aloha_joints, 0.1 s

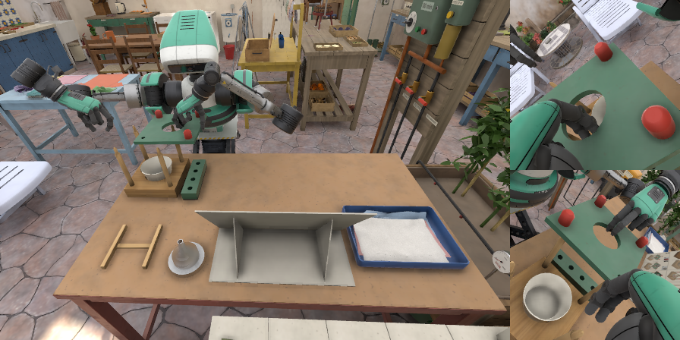R joints 120 65 -73 89 135 -107 -57, 438 -276 303, -1 -1 -100, -18 98 0, 33, tips 15 23 125, 24 71 126, 6 71 126, -10 40 66, -21 39 59. L joints 96 37 -47 115 110 -90 -9, 377 24 266, -1 -1 -100, 2 100 -1, 57, tips 15 -11 124, 24 -83 126, 7 -83 125, -10 -43 56, -22 -42 51. Torso joints 162. Base. Camera 1163 283 696, -77 -3 -63, -2 100 -3
[1.676, 0.646, -0.828, 2.012, 1.913, -1.568, -0.151, 0.60, 0.015, -0.011, 0.124, 0.024, -0.083, 0.126, 0.007, -0.083, 0.125, -0.010, -0.043, 0.056, -0.022, -0.042, 0.051, 2.094, 1.143, -1.270, 1.561, 2.349, -1.860, -0.991, 0.34, 0.015, 0.023, 0.125, 0.024, 0.071, 0.126, 0.006, 0.071, 0.126, -0.010, 0.040, 0.066, -0.021, 0.039, 0.059, 0.162, 0.000, 0.000, 0.000]

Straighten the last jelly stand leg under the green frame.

[1.716, 0.560, -0.888, 1.973, 1.868, -1.522, -0.114, 0.44, 0.019, -0.055, 0.112, 0.022, -0.061, 0.122, 0.006, -0.061, 0.118, -0.010, -0.043, 0.056, -0.021, -0.041, 0.051, 2.107, 1.151, -1.263, 1.554, 2.358, -1.885, -0.986, 0.34, 0.015, 0.023, 0.125, 0.024, 0.071, 0.126, 0.006, 0.071, 0.126, -0.010, 0.040, 0.066, -0.021, 0.040, 0.059, 0.162, 0.000, 0.000, 0.000]
